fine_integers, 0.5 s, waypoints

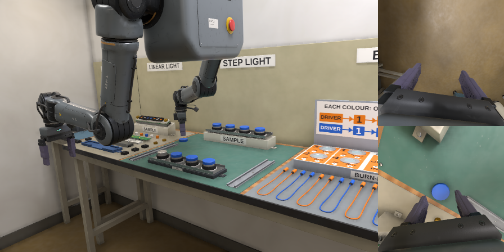R 503 -564 52, 0 0 -100, -64 77 0, 67. L 500 199 132, 0 0 -100, 0 100 0, 94. Base. Camera -520 766 450, 58 -79 -21, -81 -58 -6
50330,-56363,5231,10640,-29510,20,6674,49986,19939,13211,0,31414,4,9400,0,0,0

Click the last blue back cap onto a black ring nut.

50340,-56396,1410,10768,-29496,-45,6675,49993,19955,13214,1,31416,3,9400,0,0,0
